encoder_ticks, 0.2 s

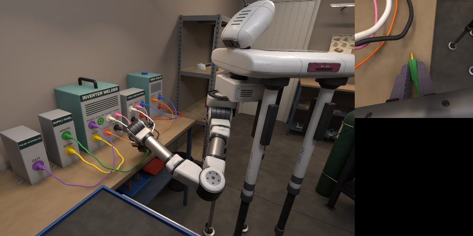R joints -70 69 83 125 73 89 56, 579 -63 20, -22 -54 -81, -93 38 0, 14. Torso joints 594. Base. Camera 610 783 558, -19 -90 -39, -98 19 3
1247,2832,2987,3476,2879,3058,2687,14,594,0,0,2048

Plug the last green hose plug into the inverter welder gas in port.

1252,2854,2952,3476,2851,3062,2657,0,594,0,0,2048
